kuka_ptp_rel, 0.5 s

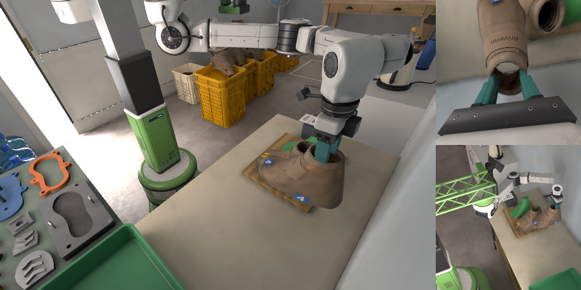R joints -42 84 82 82 -81 -96 -39, 872 -4 319, 3 1 -100, 1 100 1, 46. Torso joints 542. Base. Camera 987 -451 701, -58 51 -63, 71 70 -9

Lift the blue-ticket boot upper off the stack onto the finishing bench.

PTP_REL {A1 5.69, A2 -9.28, A3 3.79, A4 -8.11, A5 8.85, A6 7.72, A7 1.74}
GRIP(51.8)
SET_torso({t1 1.0})
